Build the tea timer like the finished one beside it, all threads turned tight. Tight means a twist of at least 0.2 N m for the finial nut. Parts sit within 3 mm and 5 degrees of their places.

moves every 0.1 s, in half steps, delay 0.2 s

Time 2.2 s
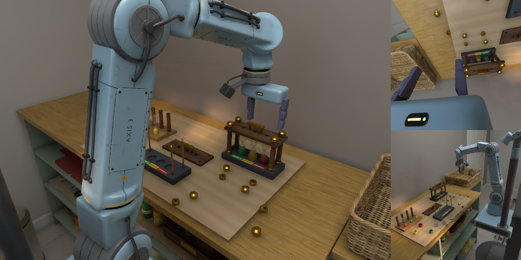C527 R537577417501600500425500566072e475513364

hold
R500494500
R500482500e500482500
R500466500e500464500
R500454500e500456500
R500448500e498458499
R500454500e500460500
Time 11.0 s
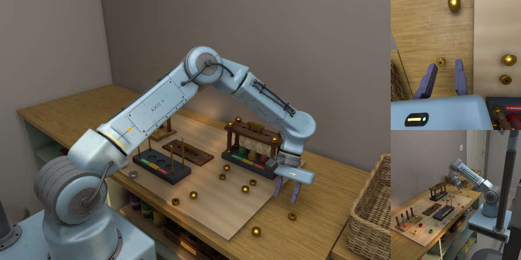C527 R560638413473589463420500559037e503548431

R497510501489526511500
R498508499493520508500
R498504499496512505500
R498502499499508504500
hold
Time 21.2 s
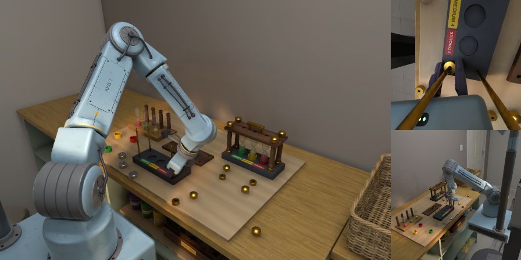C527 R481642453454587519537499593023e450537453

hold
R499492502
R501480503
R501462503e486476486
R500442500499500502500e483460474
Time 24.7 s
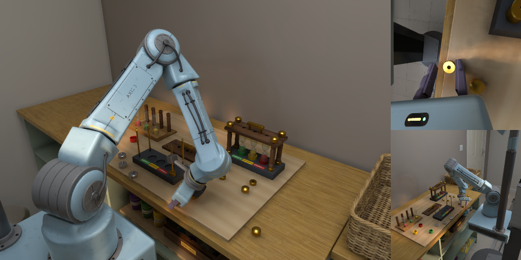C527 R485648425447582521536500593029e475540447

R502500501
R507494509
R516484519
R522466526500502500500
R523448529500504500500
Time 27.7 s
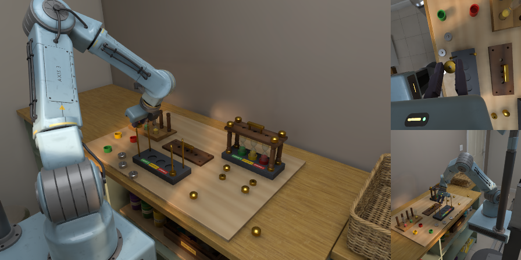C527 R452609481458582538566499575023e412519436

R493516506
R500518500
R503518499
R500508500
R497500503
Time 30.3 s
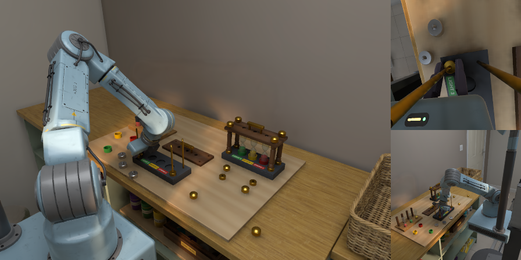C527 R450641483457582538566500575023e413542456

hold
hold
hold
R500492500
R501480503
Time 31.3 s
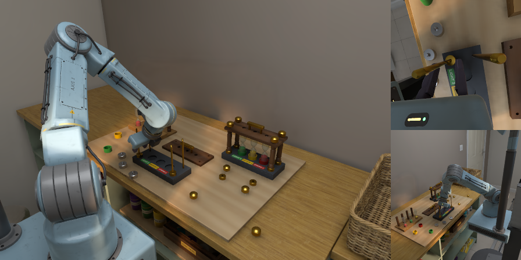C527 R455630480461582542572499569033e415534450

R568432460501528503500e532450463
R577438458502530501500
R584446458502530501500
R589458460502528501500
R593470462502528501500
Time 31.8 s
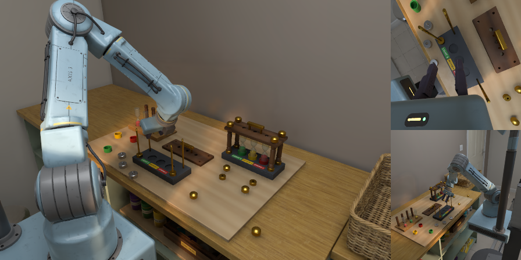C527 R472613469471580552587499550037e422522441

R600480460502528501500e561500503
R601492463502528501500e566512513
R601504467502528501500
R603514468502530501500
R600524471500528500500
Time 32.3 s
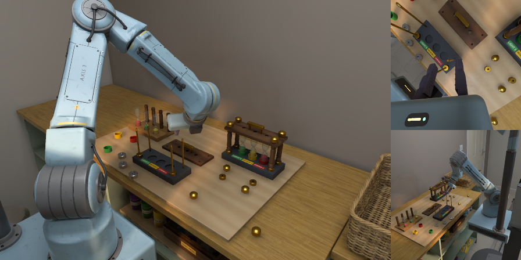C527 R499607458485579559597500525037e438520440

R599534473500528500500
R598542475503530499500e579558529
R598548475503530499500e577566529
R592554481503528499500e572570524
R589560482503528499500e568574523
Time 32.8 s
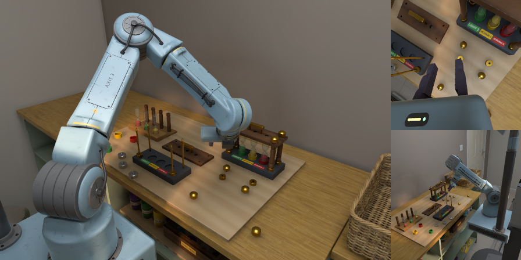C527 R527616450502578562600500497037e460531446

R582566483503528499500e562580523
R574570487503528499500
R558564491501524498500
R539554494500518500500
R520538497500512500500
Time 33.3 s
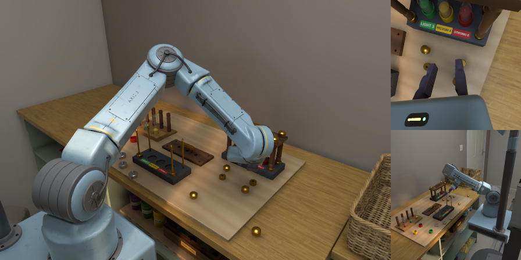C527 R550635445519577561595500470037e480555453

R509522499501508498500
R502510501
hold
hold
R496516499
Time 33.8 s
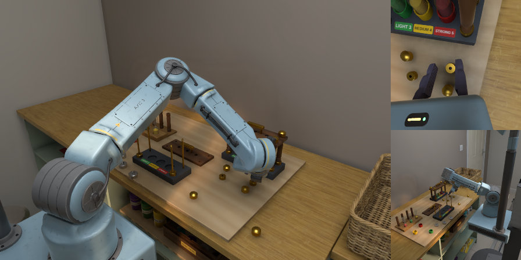C527 R553641445523577560593500464037e482561454

R495532496
R494534498
R494526500
R496514500
R500504500
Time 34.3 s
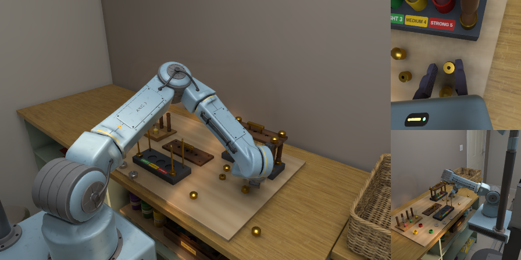C527 R552647444523577560593500464037e484564455

hold
R500500500500500500463
hold
R499500502e496506505
hold
hold
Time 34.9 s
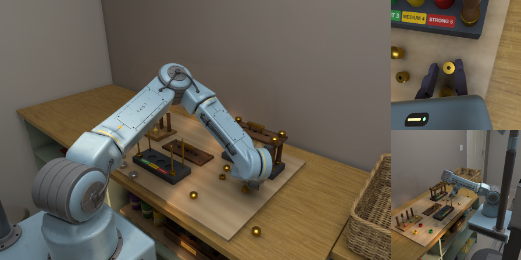C527 R552648444523577560593500464029e484566455

hold
R498498499
R493486501500496500500
R488472504500490500500
R468460509500482500500
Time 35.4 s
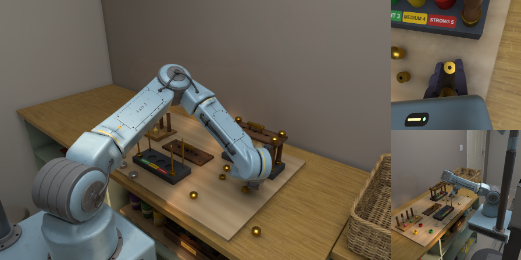C527 R552647445523577560593500464023e483566456

R451454515500472500500
R438452520500466500500
R434452521500464500500e467438485
R430450519500464500500e464438483
R430450519500462500500e462438481
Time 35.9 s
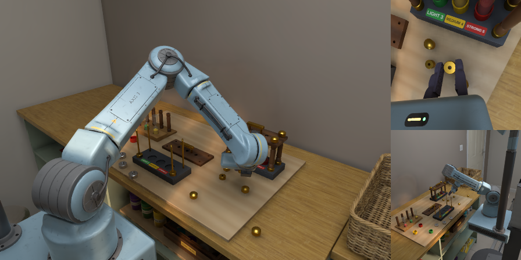C527 R538635449507577564599499490023e476549452

R429452521500462500500
R429454521499464502500
R430454519499464502500
R428454519500464500500
R428456519500464500500
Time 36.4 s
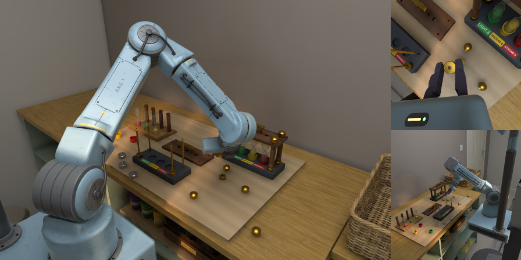C527 R521623454487577563598500521023e467536447

R428456519500462500500
R432460518500464500500e458462475
R438464516500468500500e459468479
R449472514500476500500
R464482509502482501500
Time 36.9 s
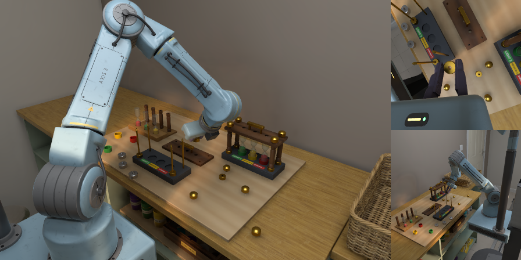C527 R501611459467577555585499552023e455522440

R478492506502488501500
R490498503
R497502503500498500500
hold
R500500500
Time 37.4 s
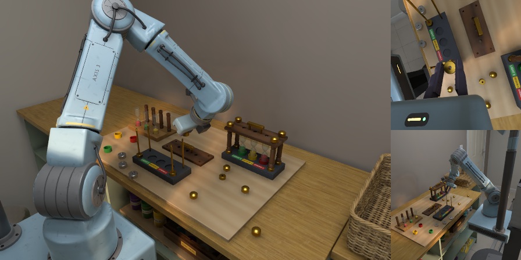C527 R494608461461577551578499563023e450518436

hold
R498502499
R491510505
R486518509
R486522507498500499500
R493522501
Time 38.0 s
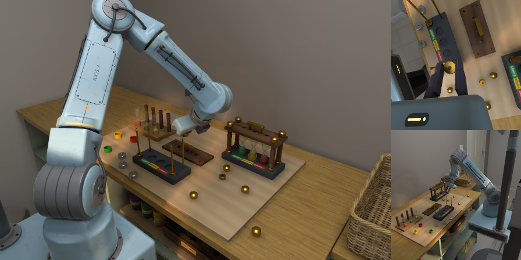C527 R493609462461577551578499563023e449519438

R500520500
R503518499
R500508500
R496502500
R496502499
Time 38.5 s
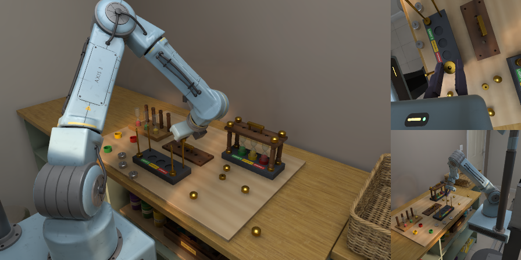C527 R492614463461577551578499562023e450522440

R500504496
R501506496
R500508500
R500506500
hold
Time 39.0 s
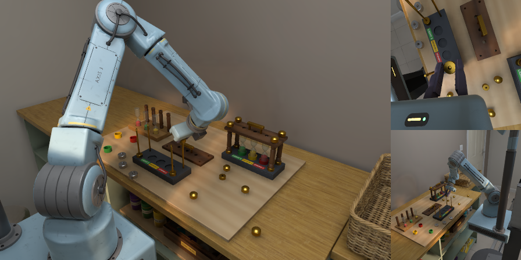C527 R491615462461577551578499562023e450522441

hold
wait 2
R500518500
R500540500
R503552499
R503558499e521544534
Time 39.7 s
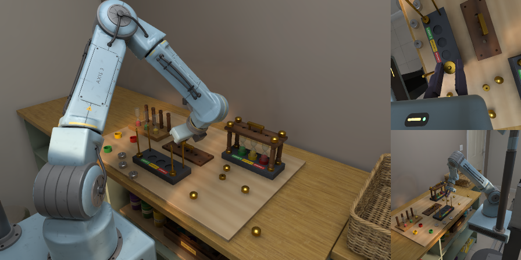C527 R491617463461577550578499563023e450523442

R500562500e520550536
R500560500e520548532
R501554498
R503548499
R503536499
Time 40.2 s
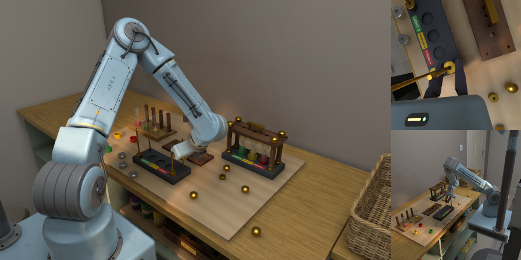C527 R492635463461577550578499563023e457537452

R503522499
hold
hold
R503502499500500500510
hold
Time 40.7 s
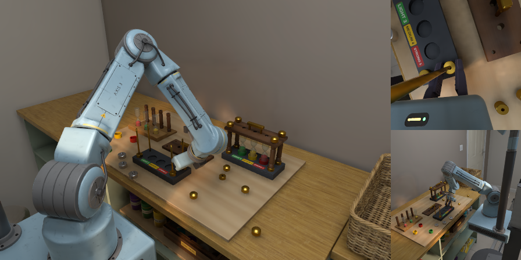C527 R492642463461577550578499563023e459542454

R502502501
R498500499498500499500
R498498499
R499490502
R504478501
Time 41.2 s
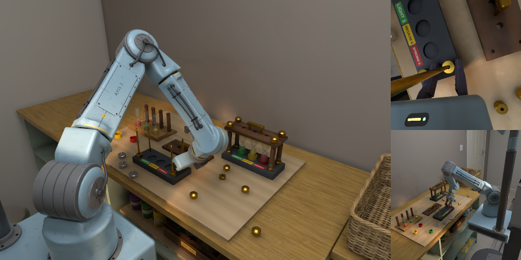C527 R492642462461577550578499562033e460542454

R511468494
R523464486500502500500
R551472480498510499500
R578484477496518499504e536504491
R592500481494526498500e542524502
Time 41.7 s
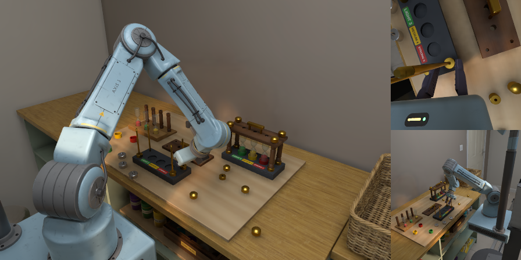C527 R496635461462577550579499561033e462536450

R594512486494528498500e545536507
R588520490494528498500
R580526493494526498500
R558524495495520496500
R538520498497514497500
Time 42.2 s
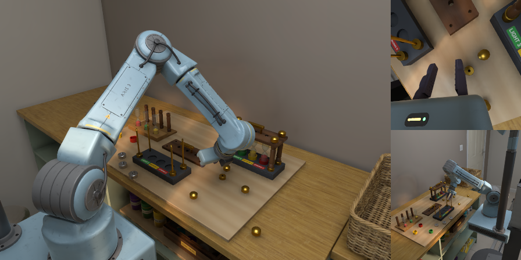C527 R518636456474580554590500543037e471543451

R518514499498508499500
R507510499
R502506501
hold
hold
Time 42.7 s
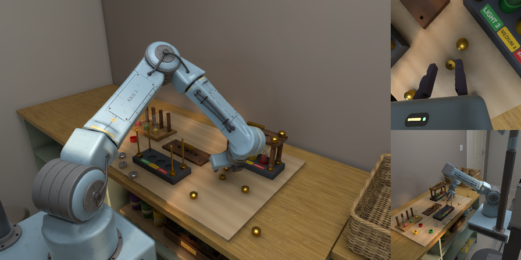C527 R527641455481582554595500532037e476550453

hold
R498516499
R497532501500502500500
R496534499
R494524498
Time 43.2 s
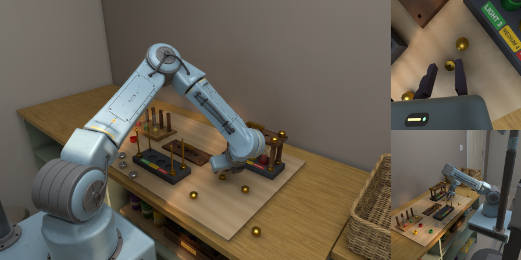C527 R527643455481582554595500532037e476551453

R496512499
hold
hold
R500500500500500500463
hold
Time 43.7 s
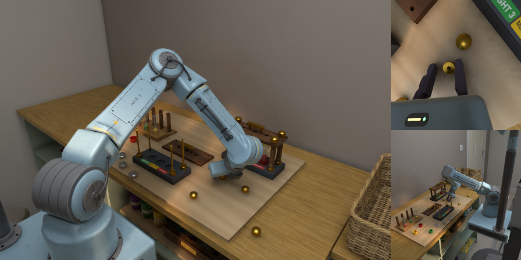C527 R526648455482582554595500531037e477555454

hold
hold
R498496499
R498480499
R497460501e485472494
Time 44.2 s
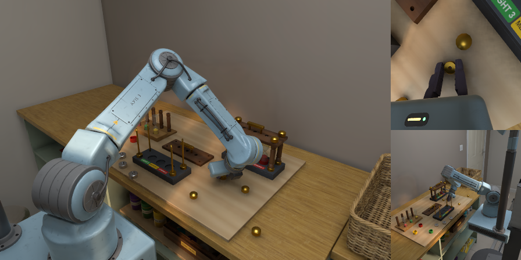C527 R526648455482582554595500531022e477555454

R489434506e469454492
R478416513e452436485
R461410521e436430483
R448412529503498499500e420432485
R431424537501494498500
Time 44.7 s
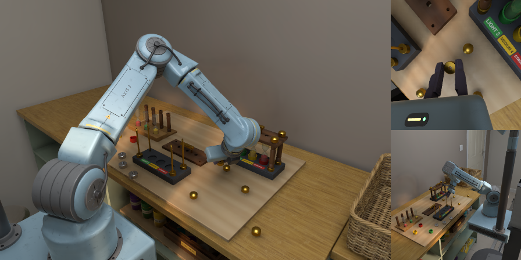C527 R521629458482582554595500531022e466541451

R424438541500488500500
R416448544499480502500
R410456548500474500500
R407468549500472500500e424474485
R403474549500472500500e426482486
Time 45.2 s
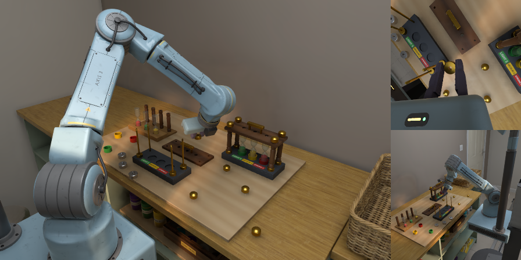C527 R500612470475582552590499544022e444526446

R405480550500474500500e432486486
R405486548500472500500e438490488
R403494549500472500500e441496491
R411498544500476500500e449500493
R432502535500480500500e462504498
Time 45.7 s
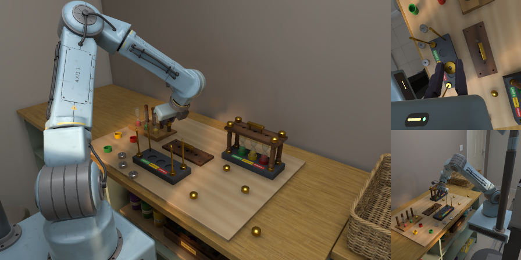C527 R476608482464582544576499565022e428523443

R453506526500486500500
R473508515502492501500
R487506506502496501500
hold
R499502502
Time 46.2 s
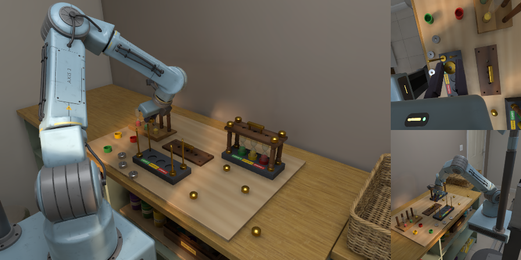C527 R461609490458582539567499574022e418524443

hold
R500500500
R498500499
R491506507
R483512517
R483516515
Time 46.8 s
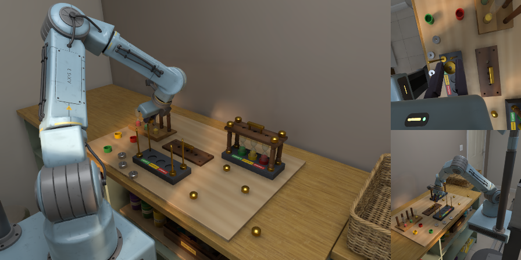C527 R460610490458582539566499575022e418525443

R491516507
R500518500
R503516499
R499508502
R497502503
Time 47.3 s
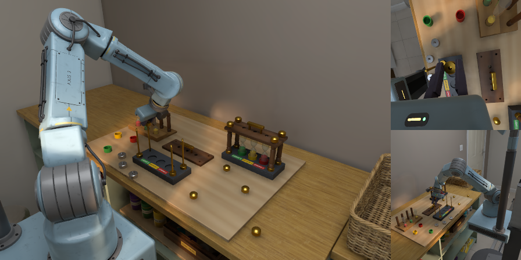C527 R458614492458582539566499575022e416527445

R497502501
R501504496
R501506496
R500508500
R499504502
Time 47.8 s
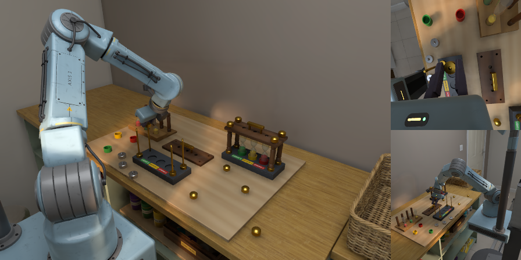C527 R458615492458582539566499575022e416528446

hold
R500500500
hold
R500504500
R500518500
R500538500
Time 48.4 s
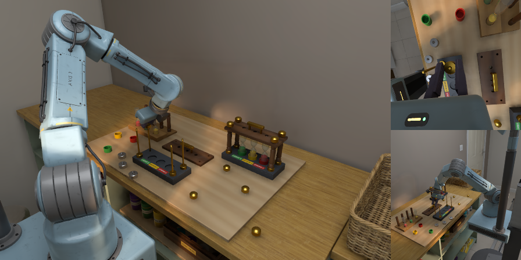C527 R458616493458582539566499575022e416529446

R502552501e502538529
R502558501e502544533
R500560500
R502560501
R502558501
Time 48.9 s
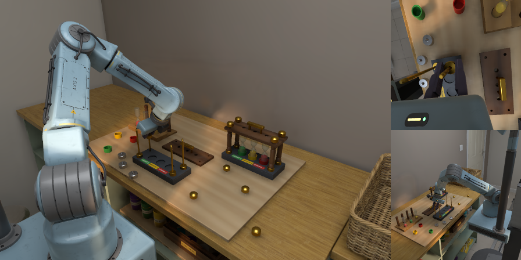C527 R458628493458582539566499575022e417536452

R502548501
R502534501
R502522501
hold
R502502501
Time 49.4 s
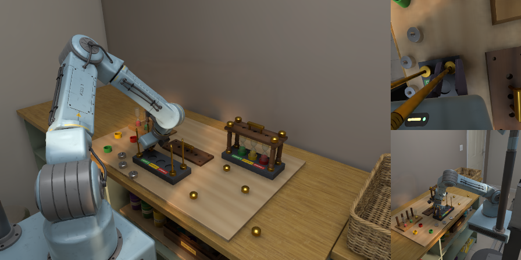C527 R458641493458582539566499575022e419546459

hold
hold
R502502501500500500510
hold
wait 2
R502492501
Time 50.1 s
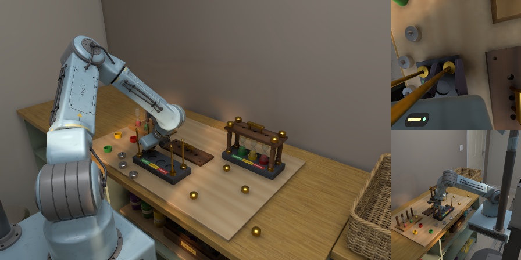C527 R458642493457582539566500575032e420547459

R501480503
R501462503e491478486
R499444502
R493426506
R488410513
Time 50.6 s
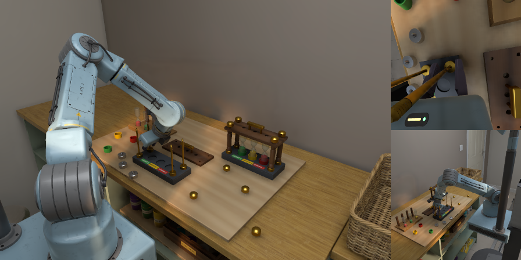C527 R459636493457582539566499575032e418541456

R478406523498500499513e472450457
R464416537e461466463
R449438553495502496500e445490476
R441470562488510487500
R437502565480514479500
